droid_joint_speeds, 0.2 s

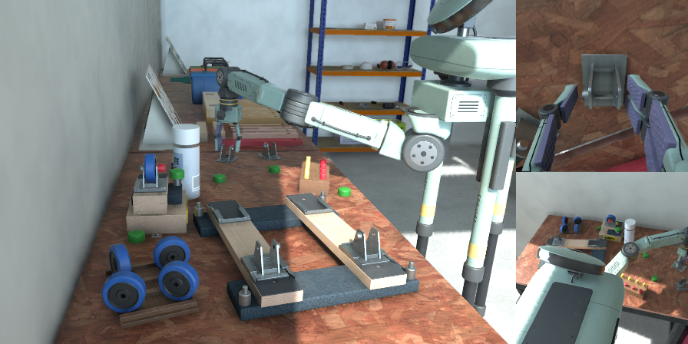R joints 21 104 96 45 -104 -96 50, 719 -469 52, 0 0 -100, 90 -44 0, 59. Torso joints 616. Base. Camera 865 1224 513, -14 -94 -31, -99 14 3

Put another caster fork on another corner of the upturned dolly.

[-0.02, -0.03, 0.00, 0.03, 0.02, 0.03, -0.01, 0.51, 0.000, 0.000, 0.000, 0.00]
